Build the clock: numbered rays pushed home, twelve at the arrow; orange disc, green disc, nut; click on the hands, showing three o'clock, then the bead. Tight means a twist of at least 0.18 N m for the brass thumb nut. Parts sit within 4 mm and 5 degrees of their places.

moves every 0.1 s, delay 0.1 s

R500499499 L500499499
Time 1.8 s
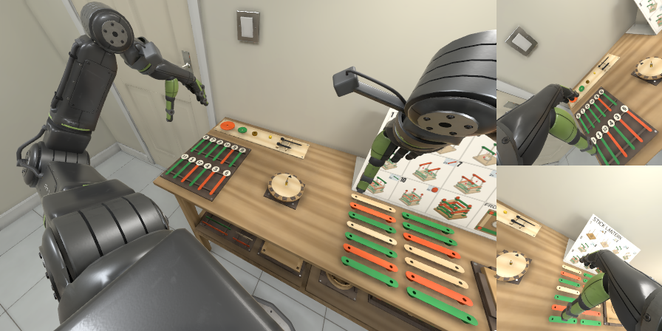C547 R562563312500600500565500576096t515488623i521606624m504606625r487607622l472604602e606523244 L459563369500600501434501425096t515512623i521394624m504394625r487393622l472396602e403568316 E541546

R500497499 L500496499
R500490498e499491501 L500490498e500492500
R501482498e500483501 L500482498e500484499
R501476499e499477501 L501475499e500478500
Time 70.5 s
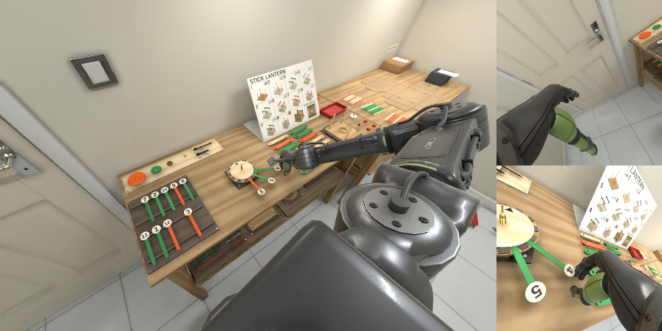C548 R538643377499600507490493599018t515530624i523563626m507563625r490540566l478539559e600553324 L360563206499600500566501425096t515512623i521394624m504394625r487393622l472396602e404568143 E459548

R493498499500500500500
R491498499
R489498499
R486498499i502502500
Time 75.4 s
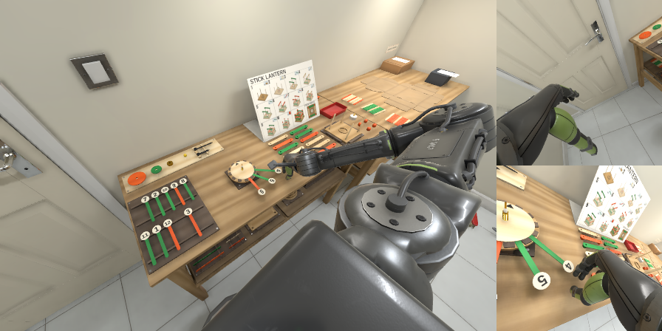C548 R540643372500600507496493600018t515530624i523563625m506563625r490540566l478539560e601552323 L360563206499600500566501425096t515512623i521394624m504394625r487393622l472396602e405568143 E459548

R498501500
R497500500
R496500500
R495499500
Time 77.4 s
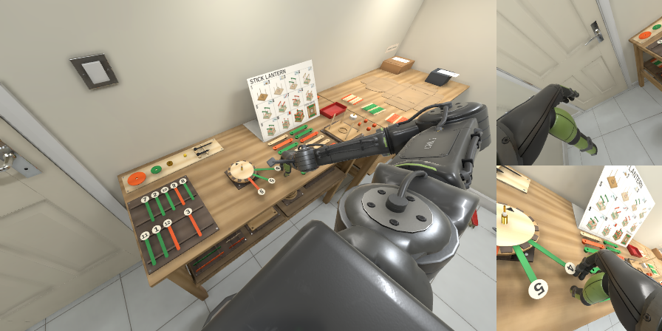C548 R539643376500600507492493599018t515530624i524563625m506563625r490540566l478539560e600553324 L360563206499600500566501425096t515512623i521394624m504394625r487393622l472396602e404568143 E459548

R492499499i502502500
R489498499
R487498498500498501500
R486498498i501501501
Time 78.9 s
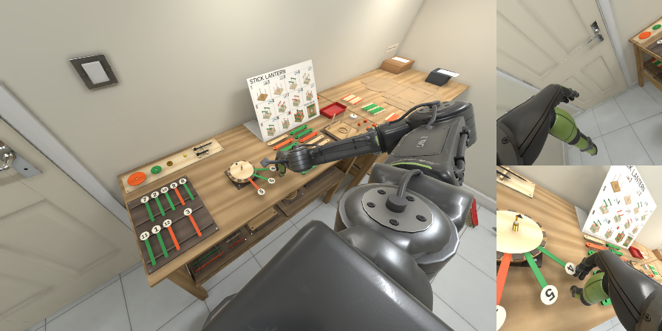C548 R534643375499600507491493599018t515530624i524563626m506563625r490540566l478539560e597554327 L360563206499600500566501425096t515512623i521394624m504394625r487393622l472396602e404568143 E459548

R503498500
R502496500
R501492500i500501500
R500486500
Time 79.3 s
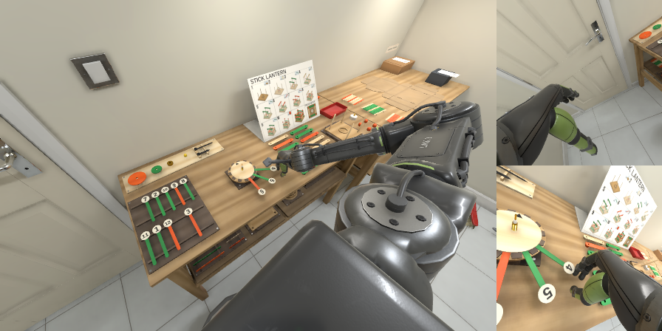C548 R535642375499600507491493599019t515530624i525565626m506563625r490540566l478539560e599553325 L360563206499600500566501425096t515512623i521394624m504394625r487393622l472396602e405568143 E459548

R498482499500499499500
R494485494500495499500i499499500
R488492487499490500500
R477496477499481500500
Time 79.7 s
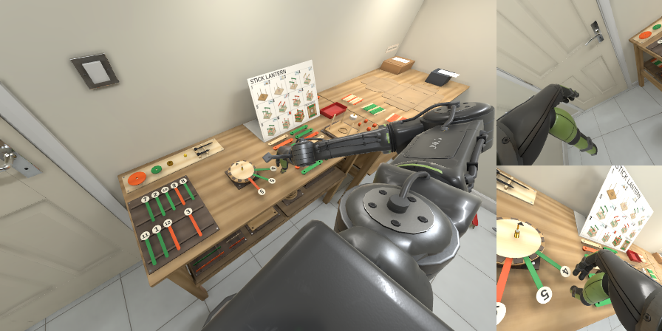C548 R533636374499600507485493599019t515530624i524564626m506563625r490540566l478539560e601552323 L360563206499600500566501425096t515512623i521394624m504394625r487393622l472396602e405568143 E459548

R467499466499473499500
R459499457499466499500
R454499453498462500500
R451499451498460500500
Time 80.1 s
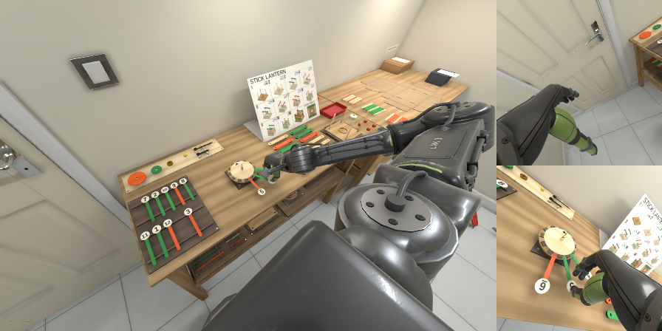C548 R515635355498600505438495579019t515530624i524564626m506563625r490540566l478539560e599553325 L360563206499600500566501425096t515512623i521394624m504394625r487393622l472396602e405568143 E459548

R451499451499460500500
R451499450499459501500e474508525
R451499451499459501500e465506529
R452498452499460501500e457503532
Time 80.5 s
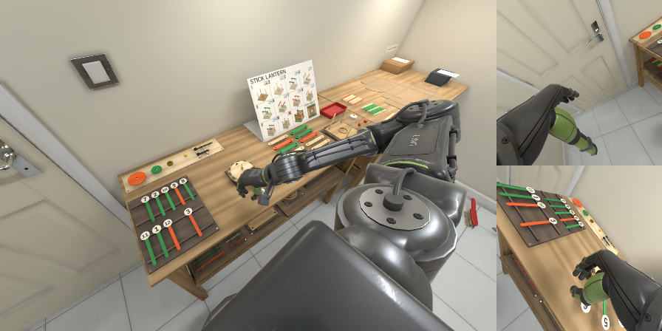C548 R496635335497600502407496536019t515530624i524564626m506563625r490540566l478539560e588556335 L360563206499600500566501425096t515512623i521394624m504394625r487393622l472396602e405568143 E459548

R452499451498460501500
R454499454499462502500
R457499457500465502500
R466503465500472502500
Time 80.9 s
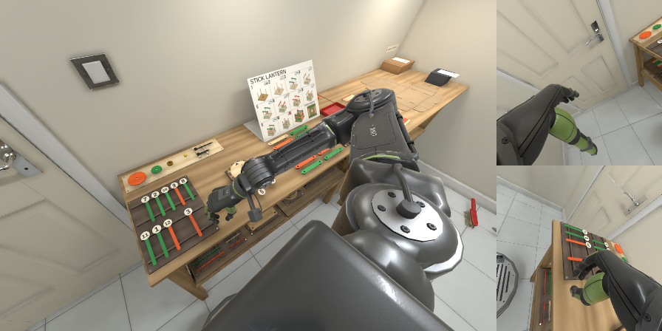C548 R474635311495600499404495471019t515530624i524564626m506563625r490540566l478539560e562555348 L360563206499600500566501425096t515512623i521394624m504394625r487393622l472396602e405568143 E459548

R476506475500479501500
R487507486500488501500
R495505495500495501500
R501503498
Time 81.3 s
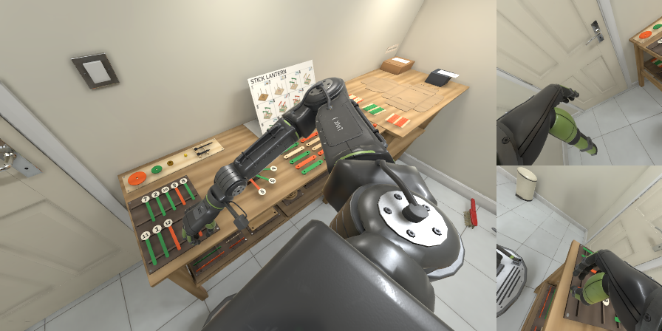C548 R467637304495600498413494452019t515530624i524564626m506563625r490540566l478539560e547554351 L361563206500600500566500425096t515512623i521394624m504394625r487393622l472396602e406568143 E459548

hold
hold
hold
hold
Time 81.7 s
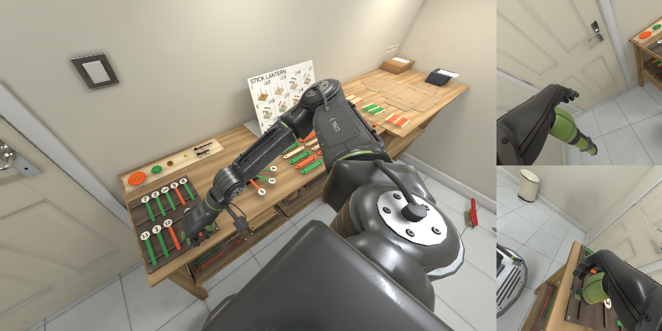C548 R466638303495600498413494451019t515530624i524564626m506563625r490540566l478539560e547554351 L360563206499600500566501425096t515512623i521394624m504394625r487393622l472396602e405568143 E459548

hold
hold
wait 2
R502499501
hold
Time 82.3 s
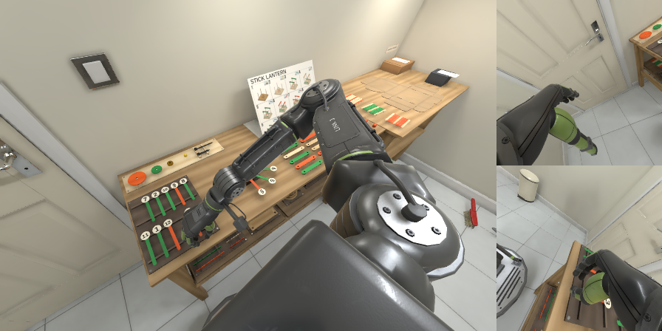C548 R466638303495600498413494451019t515530624i524564626m506563625r490540566l478539560e547554351 L360563206500600500566501425096t515512623i521394624m504394625r487393622l472396602e405568143 E459548

R502499500
hold
hold
B501499501
B508495506
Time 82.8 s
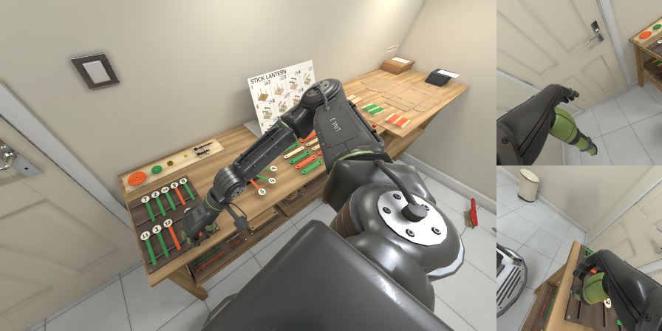C548 R467638304495600498413494451019t515530624i524564626m506563625r490540566l478539560e547554351 L360563206500600500566501425096t515512623i521394624m504394625r487393622l472396602e405568143 E459548

B521487516
B534480526
B541476531
B540476530
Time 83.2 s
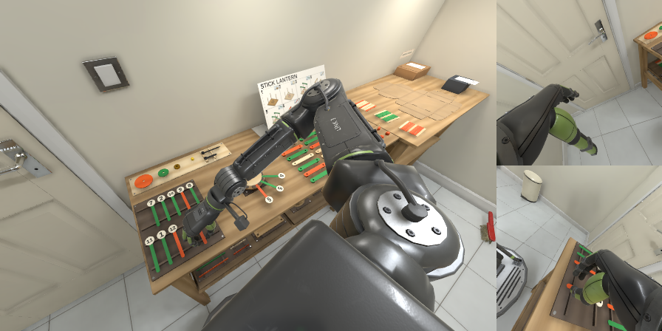C548 R467638304495600498413494451019t515530624i524564626m506563625r490540566l478539560e549554348 L361563207499600500566501425096t515512623i521394624m504394625r487393622l472396602e404567142 E459548

B532480525
B518489514
hold
L502499489
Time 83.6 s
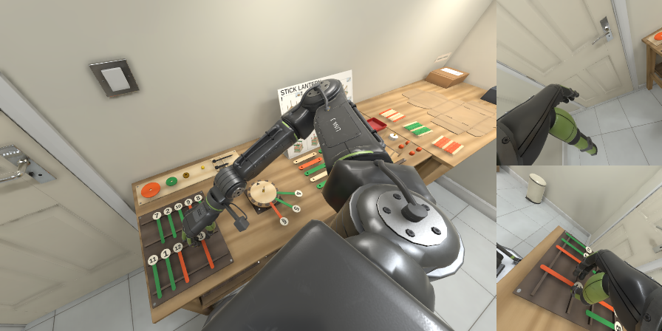C549 R467638302495600497413494451019t515530624i524564626m506563625r490540566l478539560e548554347 L361563205499600500566500425096t515512623i521394624m504394625r487393622l472396602e406568140 E459548

hold
hold
hold
hold
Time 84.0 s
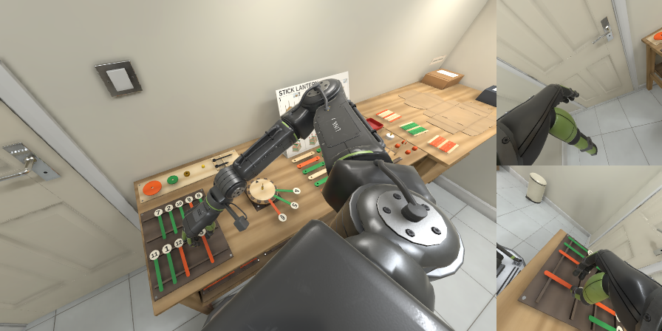C548 R467638304495600498413494451019t515530624i524564626m506563625r490540566l478539560e547554351 L360563206499600500566501425096t515512623i521394624m504394625r487393622l472396602e405568144 E459548

hold
hold
hold
hold
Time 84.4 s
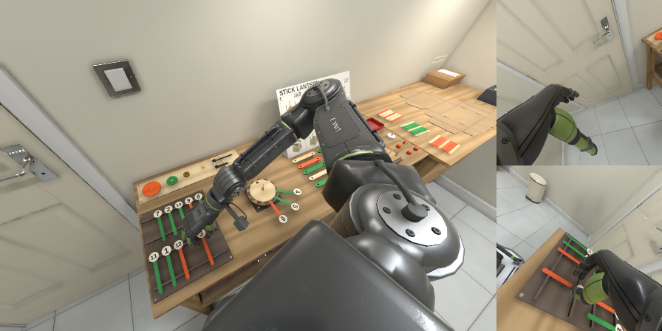C548 R467638303495600498413494451019t515530624i524564626m506563625r490540566l478539560e547554351 L360563206500600500566501425096t515512623i521394624m504394625r487393622l472396602e405568143 E459548

R501501500
R502503501
R502508500
R502513499500499500500
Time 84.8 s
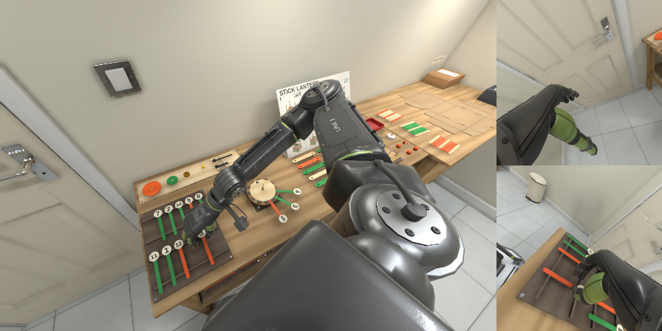C548 R467640304495600498413494451019t515530624i524564626m506563625r490540566l478539560e547556350 L360563206500600500566501425096t515512623i521394624m504394625r487393622l472396602e405568143 E459548

R502514499
R502514500
R501510500
R501505500
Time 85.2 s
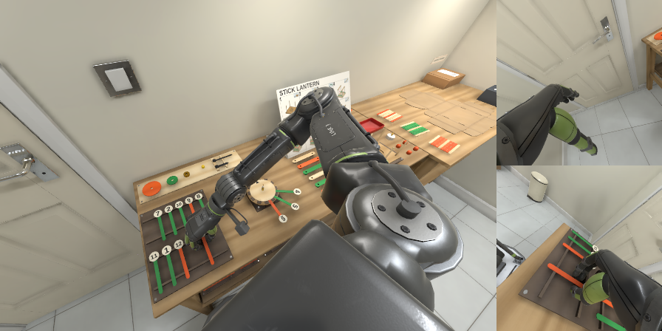C548 R467645303495600497413494450019t515530624i524564626m506563625r490540566l478539560e546559350 L360563206499600500566501425096t515512623i521394624m504394625r487393622l472396602e405568143 E459548

Rt500504500i500494500m500496500
hold
Ri500494499m500496500
Rt500505500i500496500m500495500
